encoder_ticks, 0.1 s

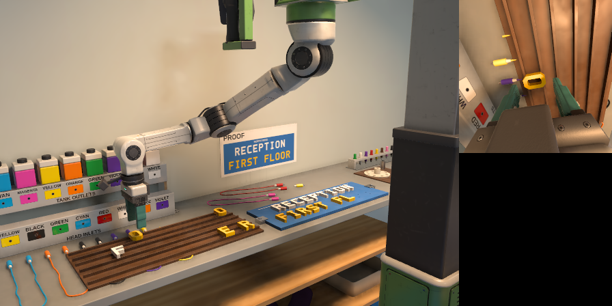R joints -23 55 -79 66 -126 85 -4, 585 478 924, 0 -1 -100, -100 -2 0, 64. Torso joints 604. Base. Camera -555 872 1406, 81 -53 -23, -55 -83 -2
1789,2679,1147,2796,619,3020,1997,64,604,0,0,2048

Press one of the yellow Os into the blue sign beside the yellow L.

1774,2674,1149,2759,615,2990,1976,64,604,0,0,2048
